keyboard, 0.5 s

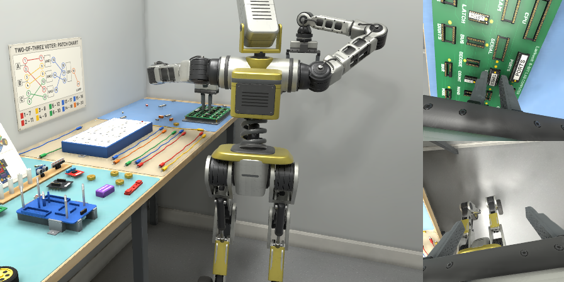R 395 270 1887, 1 100 0, 99 -1 -16, 110. L -14 496 2108, 0 100 1, -95 0 32, 22. Base. Camera 536, 1 30 95, 100 -2 0

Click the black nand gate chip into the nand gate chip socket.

L> a44 r33 s24 q14 z5
